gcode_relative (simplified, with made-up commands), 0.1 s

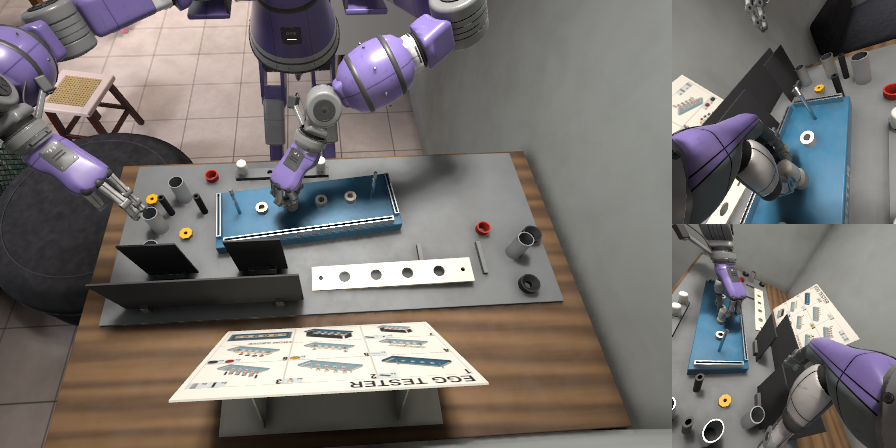R 593 -316 233, 0 0 -100, 53 85 0, 96, tips 15 -12 123, 23 106 124, 6 106 125, -10 40 66. L 511 -8 99, 0 1 -100, -73 68 1, 17, tips 15 -32 124, 24 -64 126, 6 -63 125, -10 -42 56. Base. Camera 989 58 797, -49 4 -87, 6 100 1

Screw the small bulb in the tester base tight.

T2 G91 G1 X0.6 Y-0.2 Z0.4 A-0.3 B-0.1 C-6.2 S2.0
